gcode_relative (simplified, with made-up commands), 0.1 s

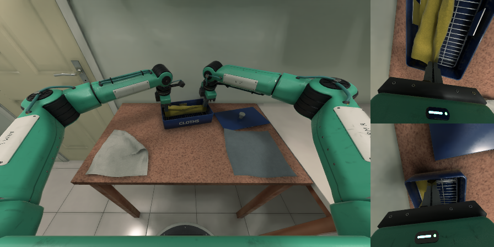R 744 -116 82, 20 4 -98, -96 -21 -20, 2. L 698 106 82, 20 4 -98, -95 -22 -20, 2. Base. Head 0 43. Camera 139 0 495, 73 0 -68, 0 -100 0

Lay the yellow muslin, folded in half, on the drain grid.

T1 G91 G1 X-9.0 Y-2.0 Z-10.3 A-0.6 B2.2 C-0.1 S0.0
T2 G91 G1 X-9.3 Y-2.1 Z-9.7 A-0.4 B2.3 C0.0 S0.8
